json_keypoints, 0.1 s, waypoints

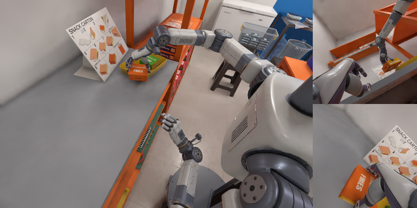R 641 -207 96, 0 0 -100, 90 43 0, 96, tips 14 -14 122, 21 102 125, 4 100 126, -12 100 122, -28 96 106. L 401 -45 9, 96 -24 -14, -13 3 -99, 11, tips 15 -28 124, 15 -64 125, 6 -44 74, -10 -40 66, -22 -39 60. Base. Camera 282 397 579, 24 -65 -72, -88 -45 11
{"right": {"points": [641.3, -206.6, 216.0, 588.4, -231.4, 96.2, 693.3, -181.7, 95.8], "thumb": [14.1, -13.7, 122.2], "index": [21.3, 102.1, 125.3], "middle": [3.8, 100.3, 125.7], "ring": [-12.1, 100.2, 122.0], "little": [-27.8, 96.3, 106.4]}, "left": {"points": [285.4, -16.6, 25.7, 398.8, -44.6, -5.9, 402.9, -45.6, 24.4], "thumb": [14.8, -28.4, 124.5], "index": [15.3, -64.4, 125.1], "middle": [6.4, -43.5, 74.1], "ring": [-9.7, -40.5, 66.0], "little": [-21.5, -39.0, 59.7]}, "base": [0.0, 0.0, 0.000]}

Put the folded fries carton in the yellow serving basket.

{"right": {"points": [668.6, -243.0, 216.4, 615.9, -254.6, 96.8, 719.8, -232.4, 96.1], "thumb": [14.6, 5.2, 126.1], "index": [20.7, 88.4, 128.2], "middle": [3.7, 98.4, 125.8], "ring": [-11.9, 97.2, 122.3], "little": [-28.0, 97.7, 105.7]}, "left": {"points": [285.7, -16.5, 25.9, 399.1, -44.4, -5.4, 403.1, -45.5, 24.3], "thumb": [14.8, -28.6, 124.5], "index": [15.0, -64.4, 125.6], "middle": [6.3, -43.5, 73.2], "ring": [-9.7, -40.4, 66.0], "little": [-21.3, -39.0, 59.7]}, "base": [0.2, 0.0, 0.000]}
